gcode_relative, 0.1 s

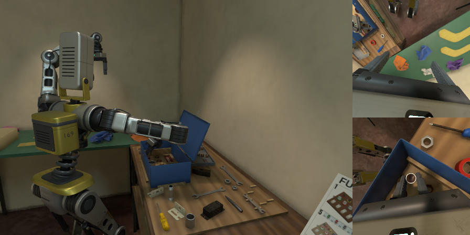R 365 -196 64, 0 50 -87, 100 -1 0, 26. L 360 183 536, 0 0 -100, 0 100 0, 110. Base. Camera -601 -870 549, 87 44 -22, 45 -89 2

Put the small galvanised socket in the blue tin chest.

T1 G91 G1 X0.0 Y0.6 Z-2.6 A0.0 B0.0 C0.0 S0.3
